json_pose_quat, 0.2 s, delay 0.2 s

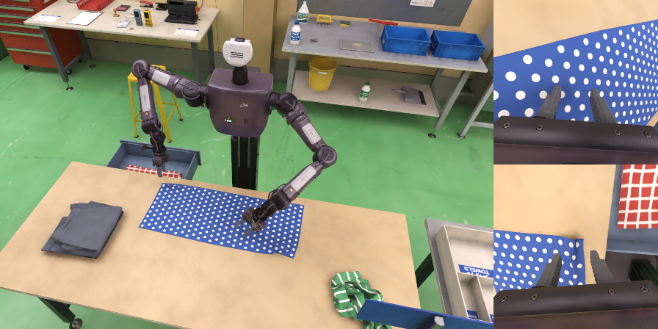R 244 -397 889, 21 0 -98, -98 -7 -20, 44. L 486 91 842, 11 -58 -80, -43 -76 49, 45. Base. Camera 1369 258 2217, -69 -12 -72, -18 98 1
{"right": {"position": [0.244, -0.397, 0.889], "rotation": [0.069, -0.727, 0.679, -0.077], "gripper": 0.044}, "left": {"position": [0.486, 0.091, 0.842], "rotation": [0.288, 0.930, -0.193, 0.121], "gripper": 0.045}, "base": [0.000, 0.000, 0.000]}

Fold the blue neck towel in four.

{"left": {"position": [0.485, 0.045, 0.843], "rotation": [0.199, 0.944, -0.262, 0.010]}}
